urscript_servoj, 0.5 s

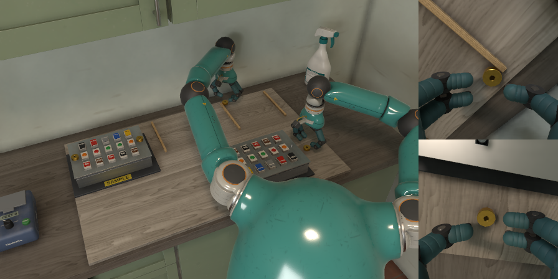R joints 125 34 -67 93 -80 99 -146, 451 52 954, 0 2 -100, 60 80 2, 31, tips 0 -25 129, 12 23 131, -12 23 131. L joints 127 69 -98 52 -69 92 87, 639 398 949, 1 -2 -100, 20 98 -1, 32, tips 0 25 129, 12 -23 130, -12 -24 130. Torso joints 368. Base. Camera -616 48 1880, 71 24 -66, 30 -95 -3
servoj([2.1821, 0.5988, -1.1661, 1.6164, -1.3897, 1.7210, -2.5451]) # right
rq_move(193) # right
set_thumb([0.000, -0.025, 0.129]) # right
set_index([0.012, 0.023, 0.131]) # right
set_middle([-0.012, 0.023, 0.131]) # right
servoj([2.2232, 1.2083, -1.7030, 0.9105, -1.2108, 1.6019, 1.5245]) # left
rq_move(191) # left
set_thumb([0.000, 0.025, 0.129]) # left
set_index([0.012, -0.023, 0.130]) # left
set_middle([-0.012, -0.024, 0.130]) # left
set_torso([0.368])
set_base([0.000, 0.000, 0.0000])

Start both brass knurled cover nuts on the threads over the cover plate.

servoj([2.1398, 0.5925, -1.1960, 1.6477, -1.4302, 1.6912, -2.5301]) # right
rq_move(192) # right
set_index([0.012, 0.024, 0.131]) # right
set_middle([-0.012, 0.024, 0.131]) # right
servoj([2.1899, 1.2374, -1.7078, 0.9721, -1.2245, 1.5541, 1.5436]) # left
set_index([0.012, -0.024, 0.130]) # left
set_middle([-0.012, -0.024, 0.131]) # left
set_base([0.000, 0.000, 0.0003])
